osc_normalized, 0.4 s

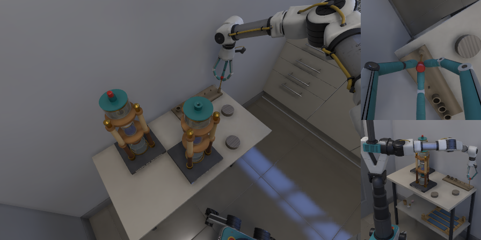R 431 -758 133, 0 0 -100, 0 100 0, 13, tips 0 -14 198, 11 6 198, -11 6 198. Base. Camera 314 19 835, 26 -50 -83, -91 -41 -4

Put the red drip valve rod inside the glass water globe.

[0.003, 0.006, 0.234, 0.000, 0.000, 0.000, 1.00, 0.000, 0.000, 0.000, 0.000, 0.000, 0.000, 0.000, 0.000, 0.000, 0.000, 0.000, 0.000]
